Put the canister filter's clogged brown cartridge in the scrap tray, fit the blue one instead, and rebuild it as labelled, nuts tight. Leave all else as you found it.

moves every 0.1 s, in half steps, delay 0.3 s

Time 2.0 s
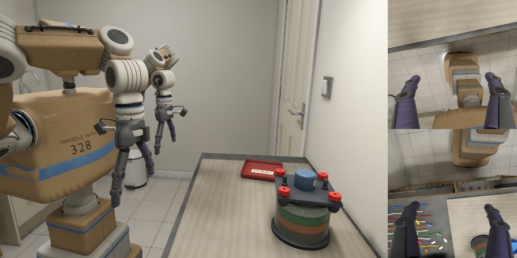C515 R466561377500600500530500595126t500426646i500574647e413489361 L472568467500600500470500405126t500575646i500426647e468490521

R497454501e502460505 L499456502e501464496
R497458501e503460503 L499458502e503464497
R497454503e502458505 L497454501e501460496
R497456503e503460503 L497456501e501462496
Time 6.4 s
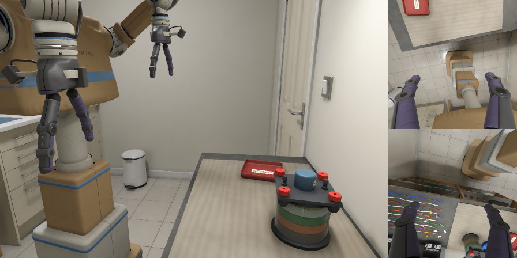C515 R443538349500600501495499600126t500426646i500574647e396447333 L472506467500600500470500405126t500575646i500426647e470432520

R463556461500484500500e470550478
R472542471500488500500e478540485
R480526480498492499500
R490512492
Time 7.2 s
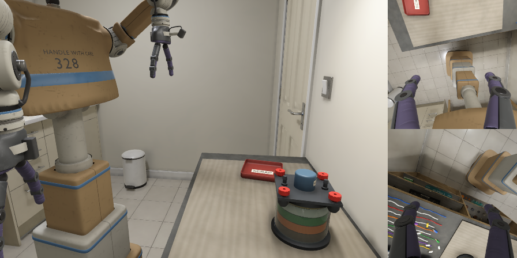C515 R431559335500600500477500597126t500426646i500574647e385464325 L472506467500600500470500405126t500575646i500426647e470432520

hold
R497494503
R496492505
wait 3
B500500503
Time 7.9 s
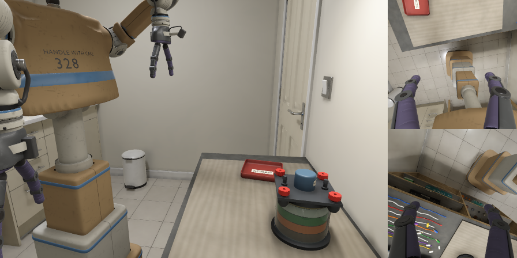C515 R431558335500600500478500597126t500426646i500574647e384464325 L472506467500600500470500405126t500575646i500426647e470432520

B501499509
B502499518
B503498528
B504498538
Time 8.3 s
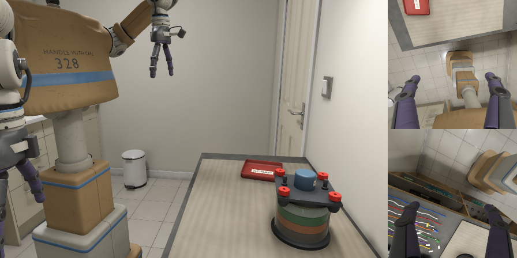C515 R432558335500600500476500597126t500426646i500574647e386464324 L472506467500600500471500404126t500575646i500426647e469432521

B505497546
R499496504 B506496554
B507496561
B507496567
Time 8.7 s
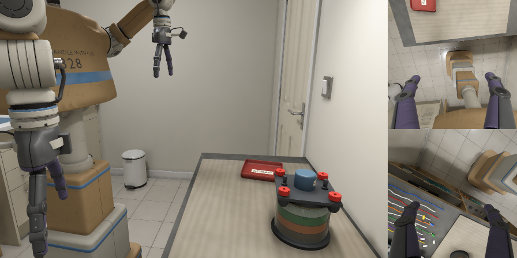C515 R447558340500600500466500594126t500426646i500574647e402464324 L473506475499600500481500402126t500575646i500426647e464432528

B507496571
B508495577
B509495578
B509495580
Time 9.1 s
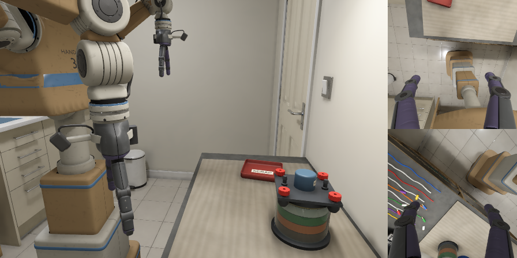C515 R473558351500600500448500586126t500426646i500574647e432464327 L471506490499600500501500400126t500575646i500426647e452432540

B509495581
B509495581
B509495581
B508495577
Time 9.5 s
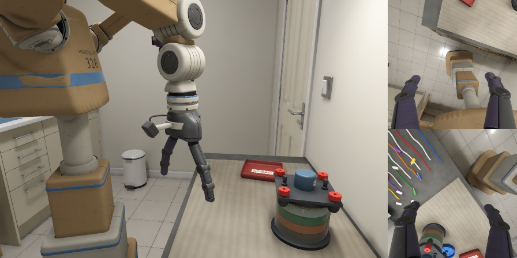C515 R500558372499600500430500571126t500426646i500574647e466464339 L466506506499600500524500403126t500575646i500426647e435432551

B508496573
B507496568
B507496564
B506496556
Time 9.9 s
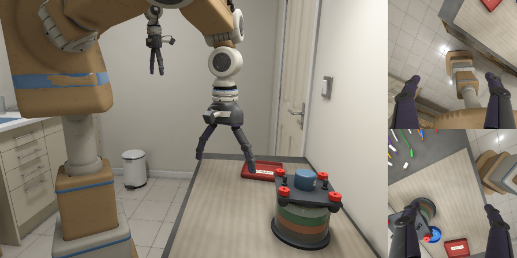C515 R521558398499600500415500553126t500426646i500574647e496464358 L457506521500600500546500411126t500575646i500426647e417432557

B505497549
B504497541
B504498532
B503499523
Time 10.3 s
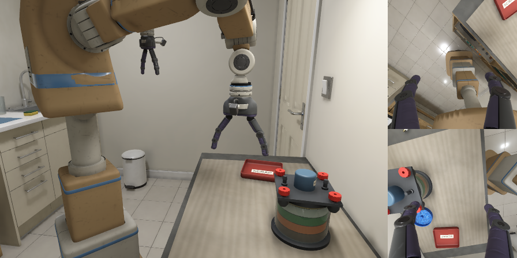C515 R532558421500600500407500537126t500426646i500574647e514464377 L448506530500600500561500421126t500575646i500426647e402432558

B502499514
hold
hold
hold
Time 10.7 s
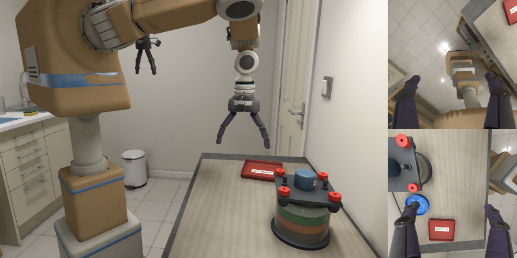C515 R536558431500600500405500530126t500426646i500574647e521464386 L443506533500600500567500426126t500575646i500426647e396432558

hold
hold
R514494486500520500500t500508500i500492500
R533492469500544500500t500512500i500488500
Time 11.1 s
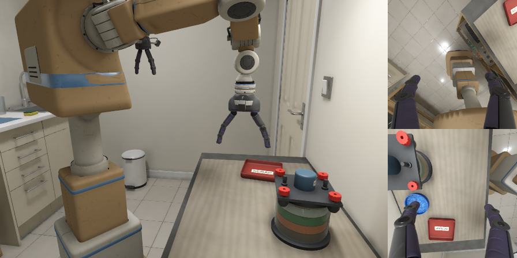C515 R536558431500600500405500530126t500426646i500574647e522464386 L443506533500600500567500426126t500575646i500426647e396432558

R553494449500570500500t500511500i500489500
R569498436500588500500t500509499i500490499
R574502432500594500500t500506500i500489500
R574504433498594499500t500505500i500489500
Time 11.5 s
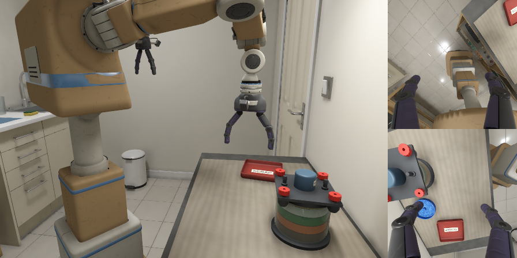C515 R543557425499600500418499557109t500437646i500563647e520466382 L444506533500600500567500426126t500575646i500426647e396432558

R567504440499588497500t500506500i500488500e506508513
R561506444499580497500t500507500i500489500e509504522
R552506453499566497500t500508500i500489500
R542506460499556497500t500508500i500495500
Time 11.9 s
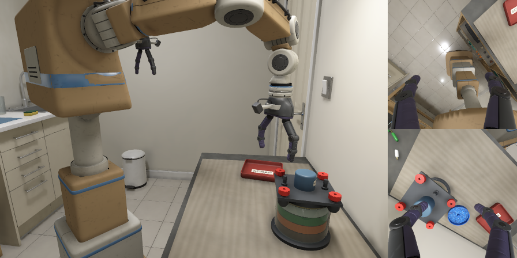C515 R559559410498600501473499596089t500444646i500550647e520468380 L444506533500600500567500426126t500575646i500426647e396432559

R535508470499544497500t500508500i500495500
R526510476499532497500t500508500
R514510484498516499500t500498500i500499500
R505508491t500509499i500481497
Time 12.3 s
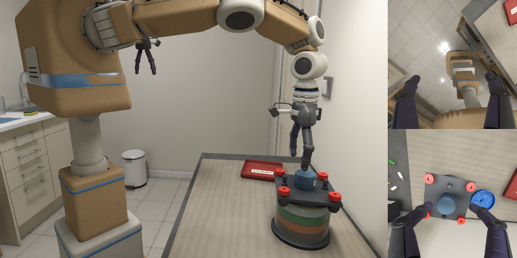C515 R570561401499600501516499599070t500454646i500541647e522471385 L444506533500600500567500426126t500575646i500426647e396433558

Rt500504500i500499500
R496498499501500498500t500515498i500482496
Rt500499500i500508501
Rt500498500
